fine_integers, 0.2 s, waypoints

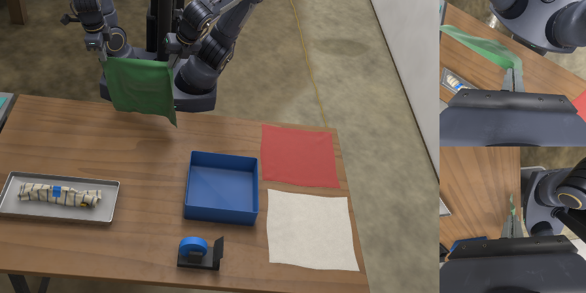R 284 -169 285, -13 14 -98, -99 -1 13, 2. L 283 58 288, -13 -31 -94, -40 89 -23, 3. Base. Camera 1541 139 1248, -68 7 -73, -3 99 12
28392,-16918,28474,-22132,22013,2953,186,28340,5811,28781,5739,-28614,4098,254,0,0,0

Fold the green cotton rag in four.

28772,-16841,26351,-22376,22372,3902,0,28685,5902,26591,7094,-27867,3819,0,-78,-53,1
